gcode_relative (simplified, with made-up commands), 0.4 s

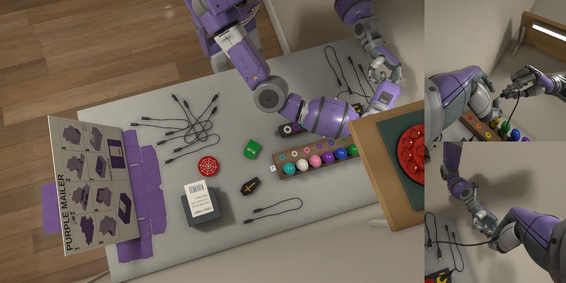R 533 154 228, 0 57 -82, -40 75 52, 0, tips 15 35 124, 16 55 126, 7 45 63, -10 42 56. L 512 182 206, 55 -80 -24, -83 -47 -31, 10, tips 18 -29 106, 17 -65 108, 7 -44 74, -10 -40 66. Base. Camera 522 -535 1181, -19 14 -97, 58 81 1

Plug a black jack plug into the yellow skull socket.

T1 G91 G1 X20.6 Y-20.6 Z-42.0 A-13.4 B1.9 C-21.3 S0.0
T2 G91 G1 X-1.6 Y-23.5 Z25.5 A-0.2 B0.9 C-0.6 S10.7
